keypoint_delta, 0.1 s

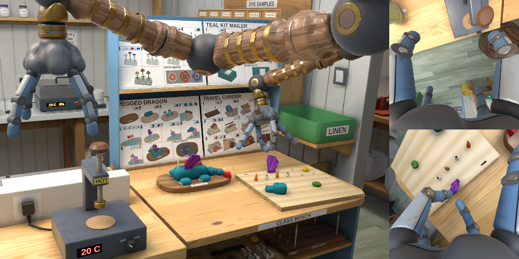R 334 518 1690, 17 90 -41, -36 44 82, 18, tips 0 -19 179, 144 0 159, 0 18 179, -140 0 162. L -300 233 910, 0 100 0, 54 0 84, 195, tips 0 110 179, 110 0 179, 0 -110 179, -110 0 179. Base. Camera 1490, 1 26 97, 100 -4 0

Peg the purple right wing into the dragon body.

R501504498t500500500i502500498m500500500r495500496 L500500500 B500500500
